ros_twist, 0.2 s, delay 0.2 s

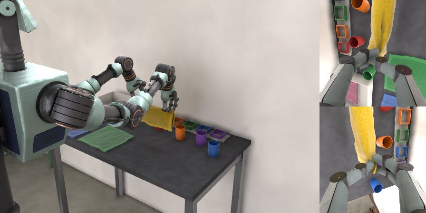R 748 -93 222, 37 14 -92, 93 0 38, 0, tips 0 -6 142, 12 7 146, -12 12 144. L 748 89 221, 37 -14 -92, -93 0 -37, 0, tips 0 -1 141, 12 4 145, -12 -12 144. Base. Camera -446 -945 844, 73 56 -38, 61 -79 -1

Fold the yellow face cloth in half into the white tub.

right_twist: {linear: {x: 0.000, y: 0.000, z: 0.000}, angular: {x: 0.00, y: 0.00, z: 0.00}}
right_gripper: {position: 0.000}
right_thumb: {thumb_x: 0.000, thumb_y: 0.000, thumb_z: 0.000}
right_index: {index_x: 0.000, index_y: 0.000, index_z: 0.000}
right_middle: {middle_x: 0.000, middle_y: 0.000, middle_z: 0.000}
left_twist: {linear: {x: 0.000, y: 0.000, z: 0.000}, angular: {x: 0.00, y: 0.00, z: 0.00}}
left_gripper: {position: 0.000}
left_thumb: {thumb_x: 0.000, thumb_y: 0.000, thumb_z: 0.000}
left_index: {index_x: 0.000, index_y: 0.000, index_z: 0.000}
left_middle: {middle_x: 0.000, middle_y: 0.000, middle_z: 0.000}
cmd_vel: {linear: {x: 0.000, y: 0.000}, angular: {z: 0.00}}
